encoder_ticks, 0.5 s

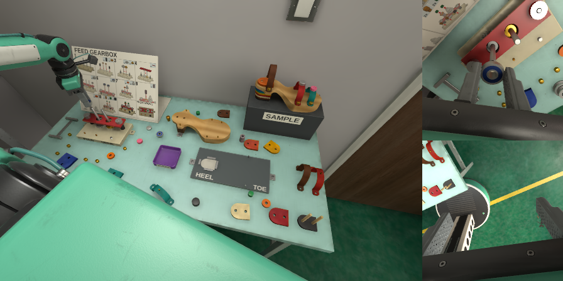R joints 148 61 -120 97 -62 108 -147, 495 -412 522, 0 0 -100, 0 -100 0, 110. L joints 8 100 -30 84 103 -69 -49, 419 735 161, 0 1 -100, -61 -79 -1, 29. Torso joints 675. Base. Head 27 52. Camera 121 35 659, 55 28 -79, 46 -89 0
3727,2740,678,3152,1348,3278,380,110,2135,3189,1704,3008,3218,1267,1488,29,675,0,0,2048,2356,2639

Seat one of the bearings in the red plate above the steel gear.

3727,2740,678,3152,1348,3278,381,110,2133,3185,1702,3007,3215,1271,1488,0,675,0,0,2048,2355,2639
